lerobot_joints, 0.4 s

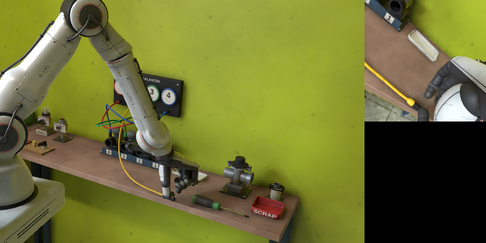R joints 45 30 124 -39 -17 21, 489 -356 18, -4 -13 -99, 95 -30 0, 11, tips 24 44 154, 25 90 157, 9 61 105, -14 57 94, -30 55 84. Torso joints 576. Base. Camera -766 -673 724, 92 23 -32, 27 -96 7
{"j1.pos": 44.7, "j2.pos": 30.5, "j3.pos": 123.6, "j4.pos": -39.1, "j5.pos": -17.2, "j6.pos": 20.5, "grip.pos": 8, "thumb_x.pos": 24.3, "thumb_y.pos": 43.7, "thumb_z.pos": 154.3, "index_x.pos": 24.8, "index_y.pos": 89.9, "index_z.pos": 156.8, "middle_x.pos": 8.9, "middle_y.pos": 61.4, "middle_z.pos": 105.0, "ring_x.pos": -14.1, "ring_y.pos": 57.2, "ring_z.pos": 94.2, "little_x.pos": -30.3, "little_y.pos": 55.4, "little_z.pos": 84.4, "t1.pos": 576.0, "forward.pos": 0.0, "left.pos": 0.0, "turn_left.pos": 0.0}

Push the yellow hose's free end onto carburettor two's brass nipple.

{"j1.pos": 44.7, "j2.pos": 30.9, "j3.pos": 123.6, "j4.pos": -37.0, "j5.pos": -17.9, "j6.pos": 18.8, "grip.pos": 8, "thumb_x.pos": 24.3, "thumb_y.pos": 43.8, "thumb_z.pos": 154.3, "index_x.pos": 24.7, "index_y.pos": 90.1, "index_z.pos": 156.6, "middle_x.pos": 8.8, "middle_y.pos": 61.6, "middle_z.pos": 105.4, "ring_x.pos": -14.2, "ring_y.pos": 57.3, "ring_z.pos": 94.2, "little_x.pos": -29.9, "little_y.pos": 55.3, "little_z.pos": 84.5, "t1.pos": 576.0, "forward.pos": 0.1, "left.pos": 0.0, "turn_left.pos": 0.0}
